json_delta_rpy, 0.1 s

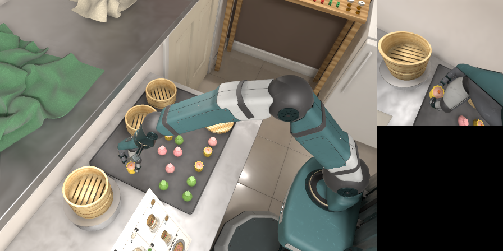R 638 212 145, -21 23 -95, 97 -9 -24, 17, tips 15 25 124, 15 69 125, 6 44 65. Base. Camera 300 545 1016, 24 -54 -81, -87 -49 7

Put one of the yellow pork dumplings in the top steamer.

{"arm": {"position": {"x": 7.0, "y": 13.1, "z": 18.0}, "rotation": {"roll": -0.1, "pitch": -0.3, "yaw": 1.4}, "grip": 0.02}}
